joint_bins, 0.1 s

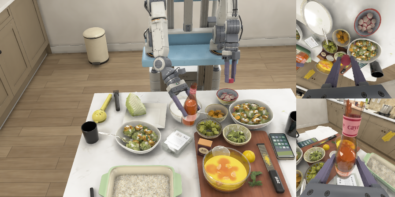R joints -6 29 113 124 30 30, 848 -29 227, 71 48 -52, 61 -79 9, 62. L joints -3 -5 138 0 22 37, 627 169 226, 42 -2 -91, -51 83 -25, 30. Torso joints 631. Camera 1782 -124 1035, -78 -7 -62, -4 100 -6

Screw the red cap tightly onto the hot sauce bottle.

133 124 136 108 140 133 164 128 128 128 128 128 128 80 128
